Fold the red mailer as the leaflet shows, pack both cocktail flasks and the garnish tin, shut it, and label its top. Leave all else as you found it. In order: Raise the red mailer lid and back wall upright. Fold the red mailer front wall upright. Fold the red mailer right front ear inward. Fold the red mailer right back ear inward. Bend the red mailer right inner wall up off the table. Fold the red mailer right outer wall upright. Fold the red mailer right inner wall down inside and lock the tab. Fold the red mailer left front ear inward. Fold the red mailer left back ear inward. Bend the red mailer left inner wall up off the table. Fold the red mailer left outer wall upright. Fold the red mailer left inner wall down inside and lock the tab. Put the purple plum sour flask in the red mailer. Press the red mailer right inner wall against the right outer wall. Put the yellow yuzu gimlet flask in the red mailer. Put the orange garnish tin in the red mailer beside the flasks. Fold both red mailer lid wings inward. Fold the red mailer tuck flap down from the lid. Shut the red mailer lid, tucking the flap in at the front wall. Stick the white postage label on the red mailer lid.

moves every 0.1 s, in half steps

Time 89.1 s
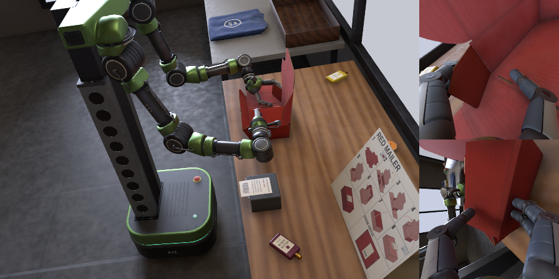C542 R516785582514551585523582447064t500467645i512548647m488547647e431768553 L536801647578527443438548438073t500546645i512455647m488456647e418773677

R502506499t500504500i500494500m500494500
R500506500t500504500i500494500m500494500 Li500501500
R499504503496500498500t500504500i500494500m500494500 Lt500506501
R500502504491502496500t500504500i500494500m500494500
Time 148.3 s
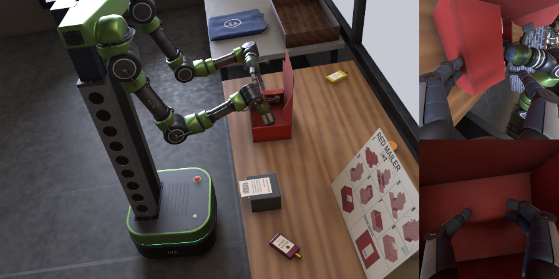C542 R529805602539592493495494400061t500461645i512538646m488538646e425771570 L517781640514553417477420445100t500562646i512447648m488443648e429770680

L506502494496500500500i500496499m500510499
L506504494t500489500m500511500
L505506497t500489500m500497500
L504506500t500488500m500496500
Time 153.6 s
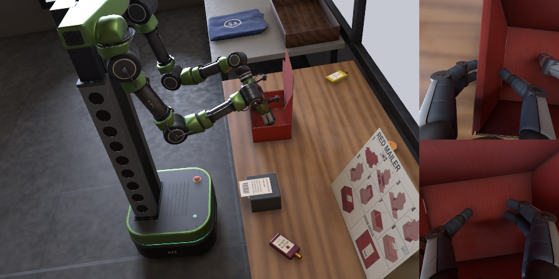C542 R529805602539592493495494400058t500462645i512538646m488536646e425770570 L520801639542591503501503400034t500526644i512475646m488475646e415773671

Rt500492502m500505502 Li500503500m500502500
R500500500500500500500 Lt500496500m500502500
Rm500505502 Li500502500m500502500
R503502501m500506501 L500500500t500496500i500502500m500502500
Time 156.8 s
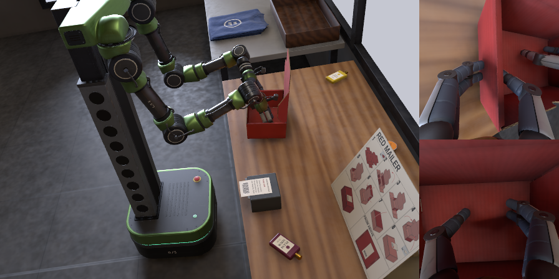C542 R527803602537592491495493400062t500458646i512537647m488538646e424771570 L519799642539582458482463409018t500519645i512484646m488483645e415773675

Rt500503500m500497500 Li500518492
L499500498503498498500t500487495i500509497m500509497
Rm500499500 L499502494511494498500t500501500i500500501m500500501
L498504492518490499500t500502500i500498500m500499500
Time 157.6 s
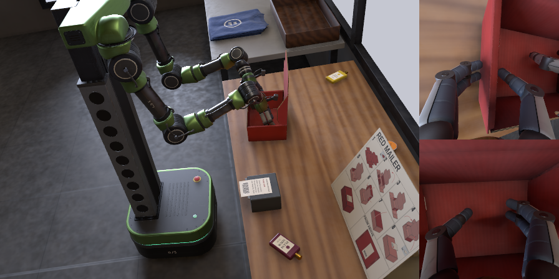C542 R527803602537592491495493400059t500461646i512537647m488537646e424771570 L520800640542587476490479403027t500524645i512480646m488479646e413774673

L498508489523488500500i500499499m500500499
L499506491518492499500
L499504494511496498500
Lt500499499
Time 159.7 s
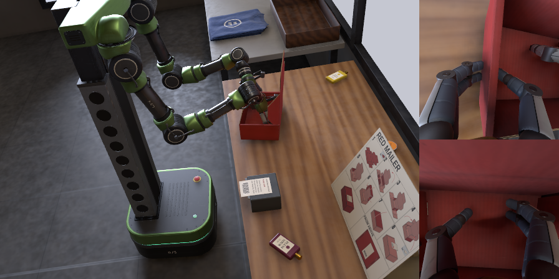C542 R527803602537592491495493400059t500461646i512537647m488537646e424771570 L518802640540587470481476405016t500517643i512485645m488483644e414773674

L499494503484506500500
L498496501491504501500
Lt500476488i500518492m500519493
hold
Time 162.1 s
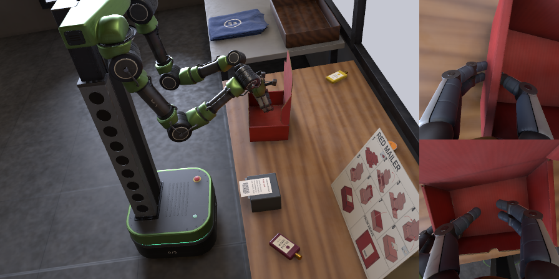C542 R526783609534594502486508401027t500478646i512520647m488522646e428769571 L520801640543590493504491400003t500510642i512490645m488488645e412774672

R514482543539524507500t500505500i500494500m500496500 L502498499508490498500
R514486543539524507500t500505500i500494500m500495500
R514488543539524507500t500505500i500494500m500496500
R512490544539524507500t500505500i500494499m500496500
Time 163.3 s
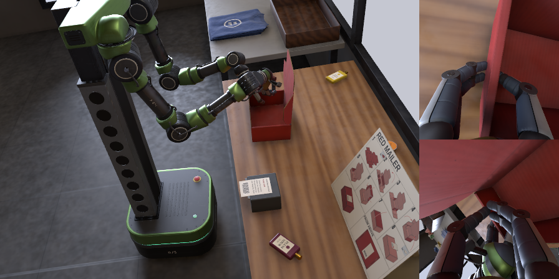C542 R532778628531584544451554431000t500494646i512505647m488507647e427770571 L520801640544590497507493400003t500510642i512490645m488488645e411774672

Rt500509496i500493497m500494497
Rt500516491i500488494m500489494
Rt500525484i500479489m500481490
Rt500521486i500482490m500484492
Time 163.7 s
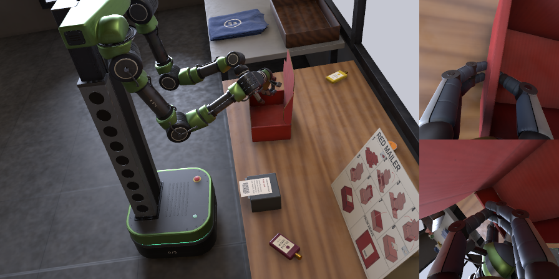C542 R532778628531584544451554431000t500499643i512501645m488503644e427770571 L520801640544590497507493400003t500510642i512490645m488488645e411774672

R499500503t500514492i500487493m500490495 L498500501503498501500
R501502518t500506496i500494497m500496498 L497500499505496501500t500481490i500520489
R505506532500502500500t500500499i500499500m500501501 L499502498510494501500
R505508541t500497501i500501500m500503501 L499502498512494500500
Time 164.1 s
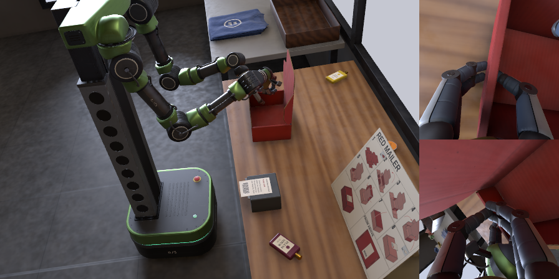C542 R533779632532584544451554432000t500497643i512502646m488504645e428769572 L520802640544590502509498400003t500510642i512490645m488488645e412774672

R504510539i500501500 L499504498514494501500
R502512536 L497504499514494501500
R501516530 L498504497514494501500
R499518526 L498504497513492502500
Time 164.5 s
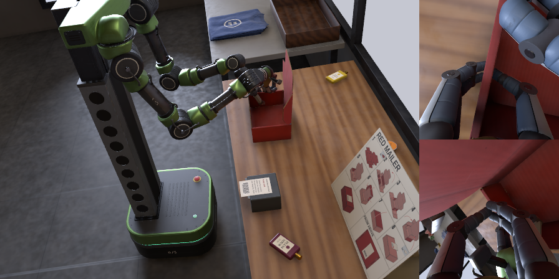C542 R534782638532584543450554432000t500496644i512503646m488506645e429769574 L520802640543589511513506401003t500509642i512490645m488488645e412774671

R499520522 L498506497513492502500
R500522512 L497508499510494501500
R498526501m500499500 L497510499t500483492m500522488
R498528497 L497510499504498502500
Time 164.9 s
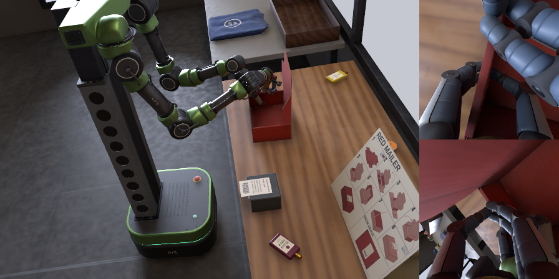C542 R534786640532584544451554432000t500496644i512503646m488504645e429769575 L520803640543589517516511402003t500509641i512490645m488488645e413773670

R499528494 L497512499504498502500
R499536494 L497512499504498502500
R500540493t500500499i500503501 L498514501504498502500
R501538495t500501499m500505503
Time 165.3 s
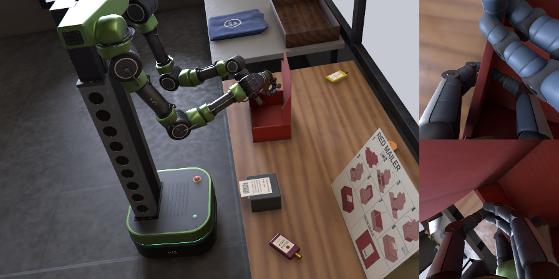C542 R533787639532583544451555432000t500493644i512498643m488498641e428769574 L520803640543588520517514402003t500509642i512490644m488488645e414773670

Rt500505498i500503502m500505504
R502532499i500503502m500507504
Rt500507498
Ri500503502
Rt500508498 Lt500488495i500515493m500516492
L497510499498502504500t500496499i500505498m500505498
Ri500502502 L499506498495502503500t500501500i500499500m500499500
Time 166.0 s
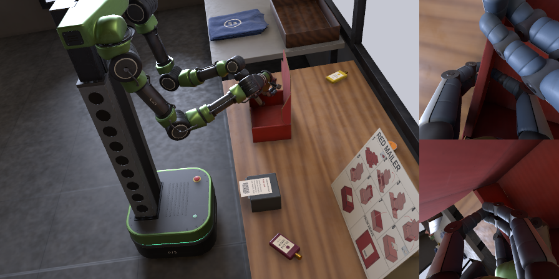C542 R533788639533583545451555433000t500492645i512497643m488496641e427769574 L520803640543588520517514402004t500509642i512490645m488487645e414773670

Rt500508498m500507504 L498502497492504502500t500502500i500498500m500498500
L498500497491504501500t500504500i500498500m500498500
L501494497493504500500t500505501i500496500m500497500
L501490497493502500500t500510502i500490500m500492500
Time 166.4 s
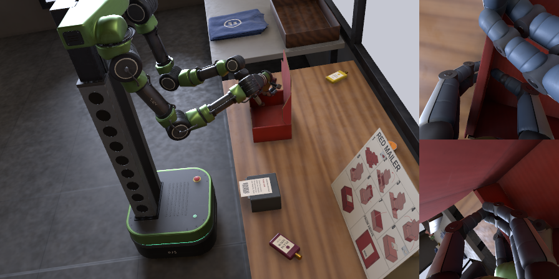C542 R533788639533583545451556433000t500492645i512497643m488497641e427769574 L520803640543589514514509401012t500513642i512485645m488483645e413773670

L502490496493502500500t500510503i500488501m500490501
L502492496493504500500t500509502i500492501m500493501
L502496499i500497501m500497501
L503498501t500503501
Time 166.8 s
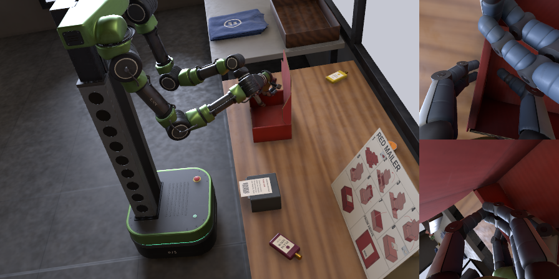C542 R533788639533583545451556433000t500492645i512497643m488497641e427769574 L520801639543590510512505401031t500523645i512475646m488475646e413773671

hold
Lt500501500
Lt500501500
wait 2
L503502501
L505504501
hold
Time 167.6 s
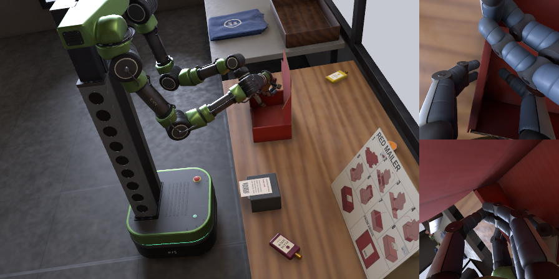C542 R533788639533583545451556433000t500492645i512497643m488497641e427769574 L520801639543590510512505401033t500526645i512476646m488475646e413773671

hold
L503502501
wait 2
R498504504497498502500t500507498i500503502m500508504 Lt500506500i500494500m500494500
R493478504495494503500t500494501i500516505m500520506 Lt500513500i500487500m500488500
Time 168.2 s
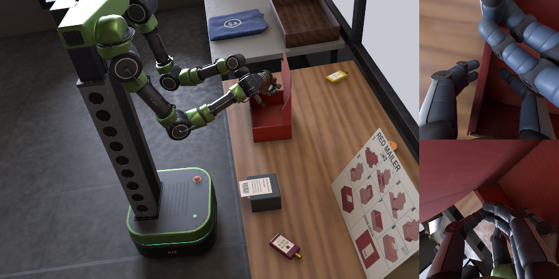C542 R533787639532584544451555432000t500493645i512499644m488498642e427769574 L521801639543590510512505401038t500528645i512473647m488473647e414773671

R483460487490490499500t500475502i500529505m500531507
R471448459485486495500t500465501i500540503m500542504
R460456424479484492500t500469499i500530500m500536500
R458470400473482490500i500522498m500521498 L493492500
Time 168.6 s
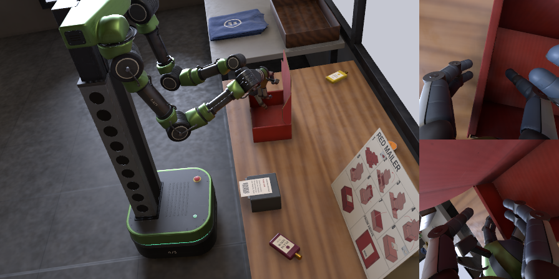C542 R528780631532587539459549423061t500460646i512536648m488539647e427770573 L521801639543590510512505401057t500538645i512463646m488464646e413774671

R458484385469480490500m500509499 L490466499
R459488383468480489500m500502500 L484434500
R459488383468480489500 L478410499
R458488381469480490500 L474406503499500498500
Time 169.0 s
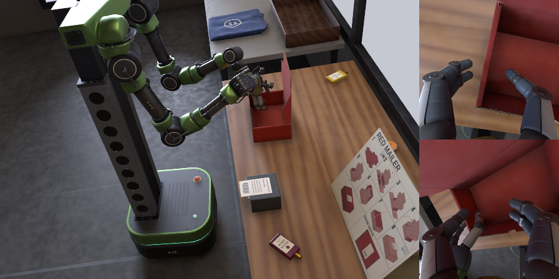C542 R521777609534590525473535411072t500455645i512544646m488544646e422771568 L518790639543590510512505401058t500538645i512463646m488463646e414773670

R460488380469482490500 L476418523500502488500
R464490380472486491500 L480438544499504475500
R473494379476492495500 L485460562500506465500
R483500376481500499500 L488474570500508461500
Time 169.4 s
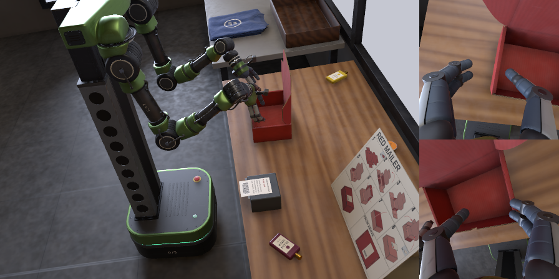C542 R516776587537592514481522404072t500455645i512544646m488544646e417773564 L515779647557582508510503401058t500538645i512463646m488463646e409774672

R495504373487508501500 L491484572501508458500
R503508371492514502500 L491488572501508458500
R508508370495516503500 L491488572501506458500
R508508370495518503500 L491488572501506458500
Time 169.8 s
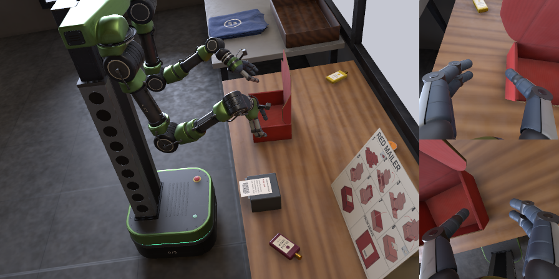C542 R516777564537593507473517405072t500455645i512544646m488544646e418772560 L514776660576564504505501400058t500538645i512463646m488463646e393774674

R509508372495518503500 L492488574501506458500
R507510373495518503500 L492490574501508458500
R507508373495518503500 L494490573501508458500
R507508373495518503500 L494490569500508461500
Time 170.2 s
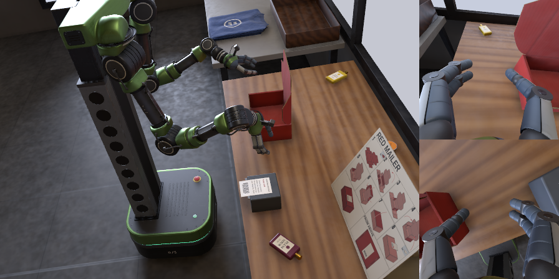C542 R518779541535594500463514408072t500455645i512544646m488544646e421771554 L514774673590543500500500400058t500538645i512463646m488463646e383773670

R507508373495518503500 L495492547500504472500
R507508373493518504500
R507508373493516504500 L499498505501500495500
R507508373495516503500
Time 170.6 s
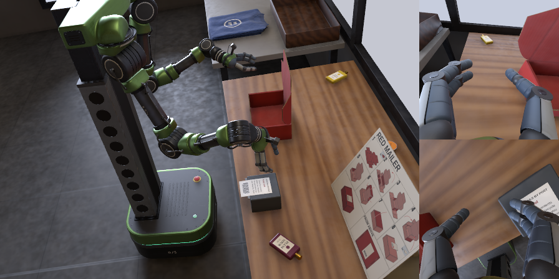C542 R520781517532594494453511412072t500455645i512544646m488544646e426769547 L513773677594534499498500400058t500538645i512463646m488463646e382773668

R507508373495518503500
R507508373495518503500 L498498501
R508508375495518503500
R506506376495516503500
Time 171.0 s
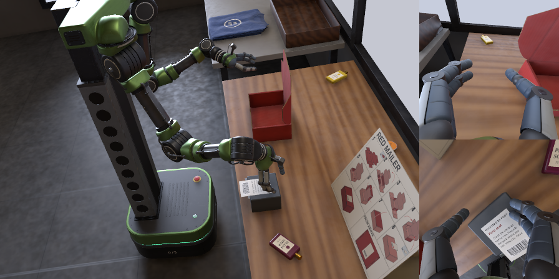C542 R521783494529595489444508418072t500455645i512544646m488544646e432764537 L513773677594534499498500400058t500538645i512463646m488463646e382773668

R506506376495518503500
R508506375495518503500
R508508375495518503500
R506506376495516503500
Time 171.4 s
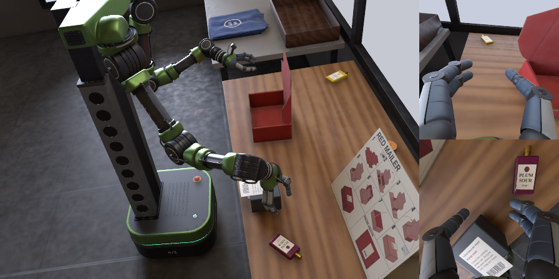C542 R523785471526595483435504424072t500455645i512544646m488544646e437758526 L514773677594534499498500400058t500538645i512463646m488463646e382773668

R504506377495516503500
R505506379495516503500
R507506382494516501500
R506504392494516501500
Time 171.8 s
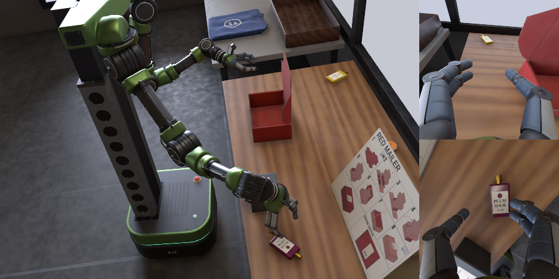C542 R524786449522595479428501431072t500455645i512544646m488544646e442747514 L514773677594534499498500400058t500538645i512463646m488463646e382773668

R504502424
R502498460498506501500
R499498487
hold
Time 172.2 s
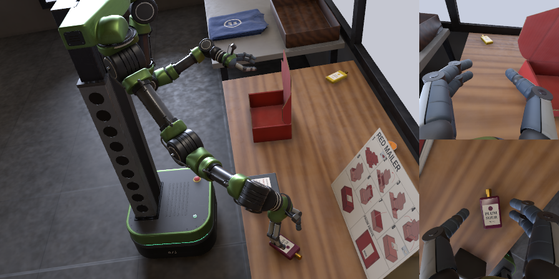C542 R525787441520595477425500434072t500455645i512544646m488544646e445741508 L513773677594534499498500400058t500538645i512463646m488463646e382773668

hold
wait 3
R499496503 L497498502
L495498503
R498496504 L495498503
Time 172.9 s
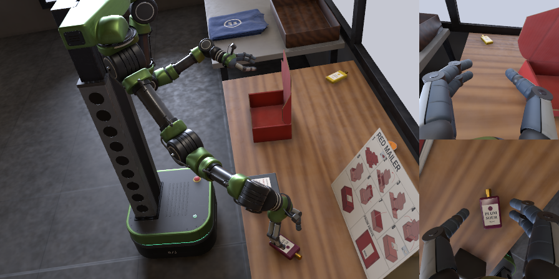C542 R525787441520595477425500434072t500455645i512544646m488544646e445741508 L513773677594534499499500400058t500538645i512463646m488463646e382773668

R498496504
hold
hold
R488530512497496499500
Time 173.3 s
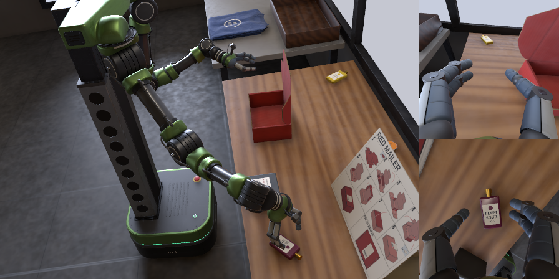C542 R525787441521595477425500434072t500455645i512544646m488544646e444741508 L513772677594534499499500400058t500538645i512463646m488463646e382773668

R481564518497492499500
R479580519500492500500
R485570514
R491556508500498500500
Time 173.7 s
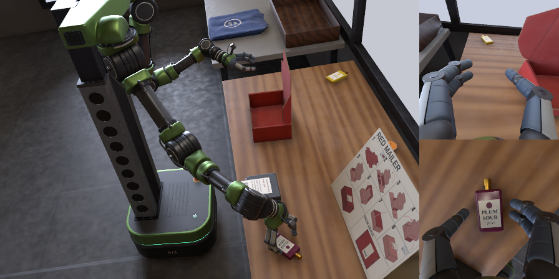C542 R522800444521595477428500431072t500455645i512544646m488544646e442745511 L513772677594534499499500400058t500538645i512463646m488463646e382773668

R496546505
R498528501
R498514501
hold
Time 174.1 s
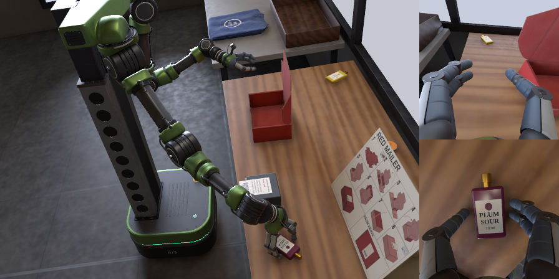C542 R522805444521595477428499430072t500455645i512544646m488544646e442745511 L513772677594534499499500400058t500538645i512463646m488463646e382773668

hold
Rt500504500i500496500m500496500
Rt500505500i500495500m500495500
Rt500505500i500495500
Rt500505500i500495500m500495500
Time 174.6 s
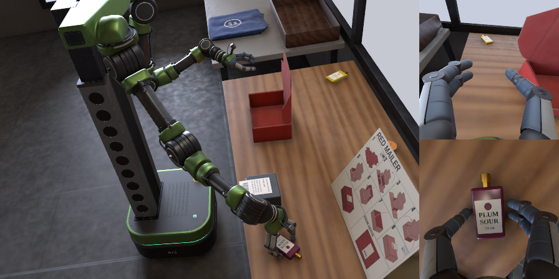C542 R521805444521595477428499430064t500460645i512539646m488542646e442745511 L513772677594534499498500400058t500538645i512463646m488463646e382773668

Rt500505500i500495500m500495500
Rt500505500i500495500m500495500
Rt500505500i500495500m500495500
Rt500505500i500495500m500495500
